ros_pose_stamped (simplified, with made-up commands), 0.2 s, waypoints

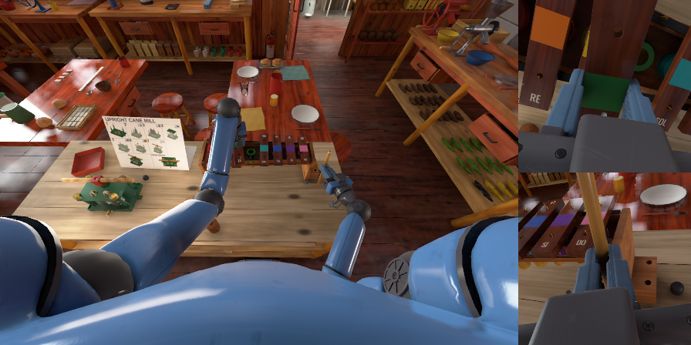R 522 -286 1049, 94 27 -20, 27 -96 -3, 10. L 637 97 1084, 22 -1 -98, 14 -99 5, 41. Base. Head 0 57. Camera 100 -1 1674, 54 0 -84, 0 -100 0
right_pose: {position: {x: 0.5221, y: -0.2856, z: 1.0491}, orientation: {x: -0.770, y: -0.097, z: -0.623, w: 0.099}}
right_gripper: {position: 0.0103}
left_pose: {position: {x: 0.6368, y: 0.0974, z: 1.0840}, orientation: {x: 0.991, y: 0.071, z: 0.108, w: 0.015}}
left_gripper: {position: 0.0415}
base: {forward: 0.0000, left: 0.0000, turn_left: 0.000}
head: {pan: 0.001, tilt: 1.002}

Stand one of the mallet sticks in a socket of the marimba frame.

right_pose: {position: {x: 0.5222, y: -0.2852, z: 1.0493}, orientation: {x: -0.770, y: -0.097, z: -0.623, w: 0.099}}
right_gripper: {position: 0.0000}
left_pose: {position: {x: 0.6419, y: 0.0905, z: 1.0832}, orientation: {x: 0.993, y: 0.063, z: 0.095, w: 0.015}}
left_gripper: {position: 0.0316}
base: {forward: 0.0000, left: 0.0002, turn_left: 0.000}
